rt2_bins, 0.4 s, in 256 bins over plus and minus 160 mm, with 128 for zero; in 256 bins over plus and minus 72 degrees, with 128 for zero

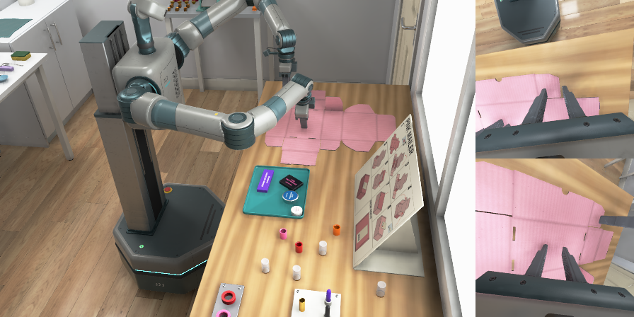R 653 37 25, 2 47 -88, 1 88 47, 38. L 559 213 30, 0 -9 -100, 0 100 -9, 40. Base. Camera 787 -1622 1104, -20 77 -60, 98 19 -8

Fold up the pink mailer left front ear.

0 128 128 128 128 128 128 175 128 127 123 128 128 127 175 128 128 128
